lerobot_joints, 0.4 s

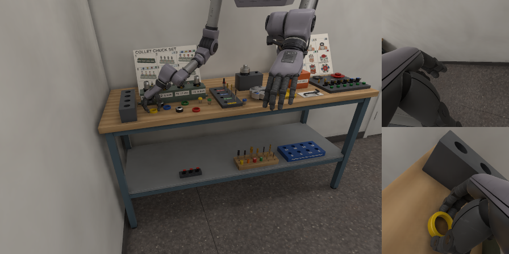R joints -3 10 76 -22 -48 59, 431 -419 836, 0 0 -100, 71 -70 0, 39, tips 15 19 124, 23 73 125, 5 74 125, -11 40 62, -27 38 56. L joints 20 -3 102 -3 -85 -1, 569 255 1085, 0 0 -100, -100 0 0, 96, tips 15 12 123, 26 -105 124, 5 -106 125, -16 -106 122, -40 -102 103. Torso joints 635. Base. Camera 1230 416 1357, -70 -51 -49, -57 82 -5
{"right_j1.pos": -3.1, "right_j2.pos": 10.3, "right_j3.pos": 75.7, "right_j4.pos": -21.8, "right_j5.pos": -48.2, "right_j6.pos": 58.5, "right_grip.pos": 41, "right_thumb_x.pos": 14.9, "right_thumb_y.pos": 18.8, "right_thumb_z.pos": 124.3, "right_index_x.pos": 22.8, "right_index_y.pos": 72.8, "right_index_z.pos": 125.3, "right_middle_x.pos": 5.0, "right_middle_y.pos": 73.6, "right_middle_z.pos": 125.4, "right_ring_x.pos": -11.4, "right_ring_y.pos": 40.2, "right_ring_z.pos": 61.8, "right_little_x.pos": -27.1, "right_little_y.pos": 37.7, "right_little_z.pos": 56.3, "left_j1.pos": 20.0, "left_j2.pos": -2.9, "left_j3.pos": 101.6, "left_j4.pos": -2.7, "left_j5.pos": -84.6, "left_j6.pos": -0.6, "left_grip.pos": 100, "left_thumb_x.pos": 15.0, "left_thumb_y.pos": 12.0, "left_thumb_z.pos": 123.1, "left_index_x.pos": 25.9, "left_index_y.pos": -105.4, "left_index_z.pos": 124.4, "left_middle_x.pos": 5.0, "left_middle_y.pos": -106.2, "left_middle_z.pos": 125.3, "left_ring_x.pos": -16.1, "left_ring_y.pos": -106.3, "left_ring_z.pos": 121.7, "left_little_x.pos": -39.7, "left_little_y.pos": -102.0, "left_little_z.pos": 103.2, "t1.pos": 635.1, "forward.pos": 0.0, "left.pos": 0.0, "turn_left.pos": 0.0}

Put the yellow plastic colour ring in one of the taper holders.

{"right_j1.pos": -6.5, "right_j2.pos": 12.7, "right_j3.pos": 91.7, "right_j4.pos": -16.7, "right_j5.pos": -60.3, "right_j6.pos": 53.9, "right_grip.pos": 25, "right_thumb_x.pos": 15.6, "right_thumb_y.pos": 27.0, "right_thumb_z.pos": 123.3, "right_index_x.pos": 22.8, "right_index_y.pos": 68.9, "right_index_z.pos": 124.7, "right_middle_x.pos": 5.0, "right_middle_y.pos": 68.6, "right_middle_z.pos": 124.4, "right_ring_x.pos": -11.4, "right_ring_y.pos": 40.7, "right_ring_z.pos": 57.8, "right_little_x.pos": -27.1, "right_little_y.pos": 38.2, "right_little_z.pos": 53.5, "left_j1.pos": 20.0, "left_j2.pos": -2.9, "left_j3.pos": 101.6, "left_j4.pos": -2.7, "left_j5.pos": -84.6, "left_j6.pos": -0.6, "left_grip.pos": 100, "left_thumb_x.pos": 15.0, "left_thumb_y.pos": 12.0, "left_thumb_z.pos": 123.1, "left_index_x.pos": 25.9, "left_index_y.pos": -105.4, "left_index_z.pos": 124.4, "left_middle_x.pos": 5.0, "left_middle_y.pos": -106.2, "left_middle_z.pos": 125.3, "left_ring_x.pos": -16.1, "left_ring_y.pos": -106.3, "left_ring_z.pos": 121.7, "left_little_x.pos": -39.7, "left_little_y.pos": -102.0, "left_little_z.pos": 103.2, "t1.pos": 635.1, "forward.pos": 0.0, "left.pos": -0.1, "turn_left.pos": 0.0}
